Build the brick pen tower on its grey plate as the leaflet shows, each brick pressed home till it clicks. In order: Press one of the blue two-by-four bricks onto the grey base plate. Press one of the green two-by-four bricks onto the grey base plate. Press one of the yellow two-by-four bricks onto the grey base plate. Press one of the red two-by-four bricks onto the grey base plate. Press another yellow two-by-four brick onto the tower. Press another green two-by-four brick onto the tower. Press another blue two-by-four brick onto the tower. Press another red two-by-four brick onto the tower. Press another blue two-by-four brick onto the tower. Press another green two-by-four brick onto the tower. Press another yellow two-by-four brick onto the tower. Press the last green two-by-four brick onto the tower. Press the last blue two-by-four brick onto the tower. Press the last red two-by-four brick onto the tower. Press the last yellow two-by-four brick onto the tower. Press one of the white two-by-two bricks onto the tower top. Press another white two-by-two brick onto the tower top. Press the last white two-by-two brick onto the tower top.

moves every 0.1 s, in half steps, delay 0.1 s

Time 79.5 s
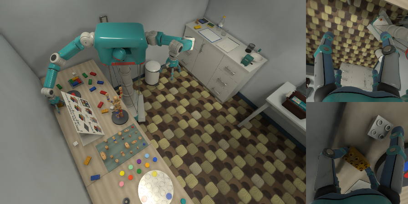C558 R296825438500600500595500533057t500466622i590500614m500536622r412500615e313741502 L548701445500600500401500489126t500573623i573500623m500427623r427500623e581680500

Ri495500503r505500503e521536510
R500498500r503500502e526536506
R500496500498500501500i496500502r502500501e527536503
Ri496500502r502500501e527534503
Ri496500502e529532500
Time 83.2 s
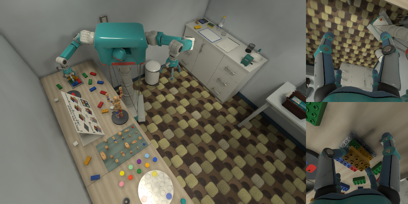C558 R306811517500600502578499562057t500466622i576500622m500536622r421500621e335745582 L548701445500600500401500489126t500573623i573500623m500427623r427500623e581680500

R496516501500496500500
R491534504500494500500
R492532503500496500500
R498520501
R501512502
R500508500
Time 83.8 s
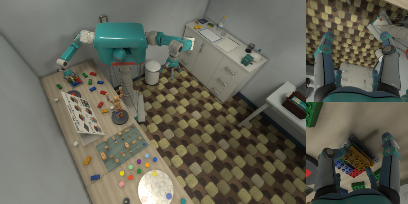C558 R305818517500600502576499565057t500466622i576500622m500536622r421500621e335747581 L548701445500600500401500489126t500573623i573500623m500427623r427500623e581680500

R500504500
hold
hold
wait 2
R500510500
R500520500
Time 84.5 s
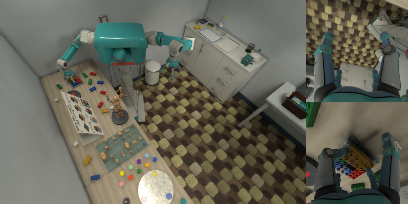C558 R305819518500600502576499564057t500466622i576500622m500536622r421500621e335747580 L548701445500600500401500489126t500573623i573500623m500427623r427500623e581680500

R500524500
R500526500
R501522502
hold
hold
R501512502t500513496m500478494r501500500e511510498
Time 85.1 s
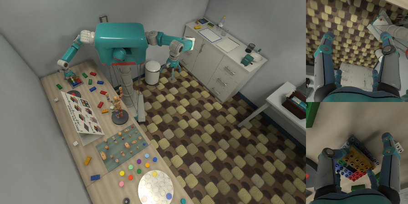C558 R305820517499600501576500565057t500467621i576500622m500537622r421500621e335748580 L549702445500600500401500489126t500573623i573500623m500427623r427500623e581680500

R501506502t500501500m500499501r499500500
R501500502t500499500m500501500r499500500
R501492502t500498500m500502500
R501480502500500500500t500497500m500503500r501500500
R498472501t500492500i506500497m500506500r496500497
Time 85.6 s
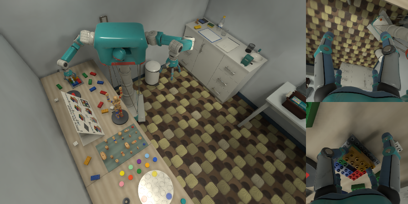C558 R305819517500600502576499565062t500465622i576500622m500540622r420500621e336748580 L548701445500600500401500489126t500573623i573500623m500427623r427500623e581679500

R497470499t500491501i512500493m500506501r492500495
R499468498i513500492m500503501r489500493
R497452495501510502500i511500493r489500492
R492438488501522502500i510500493r491500493e491494497
R489450481500536500500i508500494r493500494e493510486
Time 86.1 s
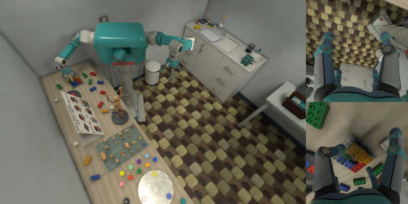C558 R304809517499600502580500560076t500456623i589500614m500545623r410500614e334745581 L548701445500600500401500489126t500573623i573500623m500427623r427500623e581679500

R486474476500548500500r495500496e495524475
R483488475500558500500e497532468
R481494476500564500500i501500499e499534464
R479494476501570502500i501500499e503536462
R477496477501576502500e503538459
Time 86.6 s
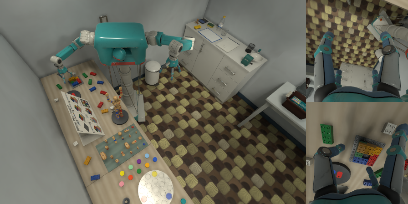C558 R300803510500600502599500513076t500455623i595500610m500545623r404500609e333750575 L548701445500600500401500489126t500573623i573500623m500427623r427500623e581680500

R475498481501576502500e499526467
R475498485501576502500i502500498e492512474
R474496487499576503500e490504478
R475498488498578501500e488502482
R475500488498578501500e493510476
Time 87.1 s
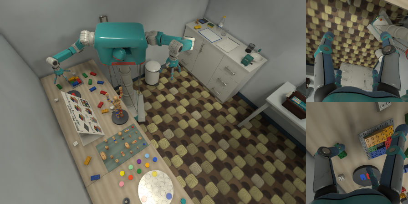C558 R293803505500600502583501444076t500455623i595500610m500545623r404500609e331756566 L548701445500600500401500489126t500573623i573500623m500427623r427500623e581679500

R474502487499576503500e491506477
R475504485501576502500e492508474
R476506487500576500500
R478506486498576501500e502520467
R478506486498576501500e496508473
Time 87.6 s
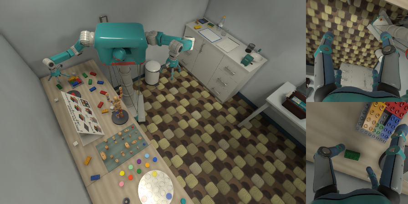C558 R286804501501600501525501403076t500455623i595500610m500545623r404500609e330759559 L548701445500600500401500489126t500573623i573500623m500427623r427500623e581680500

R475506485499578503500e497510471
R475508485501578502500e503520462
R478516486500578500500e509526457
R478522486498574501500e514524457
R482530488498560501500
